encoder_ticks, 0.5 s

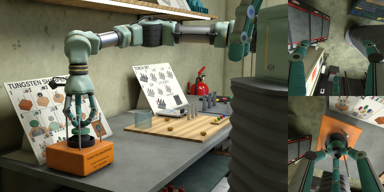R joints 94 30 -105 62 -110 96 -36, 628 -255 151, 0 0 -100, -79 -61 0, 21, tips 0 -18 147, 16 10 146, -16 9 146. L joints -11 124 28 117 -87 105 -85, 346 358 386, 0 0 -100, 0 -100 0, 142, tips 0 82 147, 71 -41 147, -71 -41 147. Torso joints 450. Base. Camera 604 796 397, -17 -97 -16, -99 17 0
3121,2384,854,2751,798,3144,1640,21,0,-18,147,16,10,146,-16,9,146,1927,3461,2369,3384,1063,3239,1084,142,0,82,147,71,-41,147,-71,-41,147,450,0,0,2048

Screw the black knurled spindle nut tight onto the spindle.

3094,2390,917,2752,735,3187,2449,6,0,-5,140,1,1,137,-1,0,138,1929,3460,2369,3385,1062,3240,1084,142,0,82,147,71,-41,147,-71,-41,147,450,0,0,2048
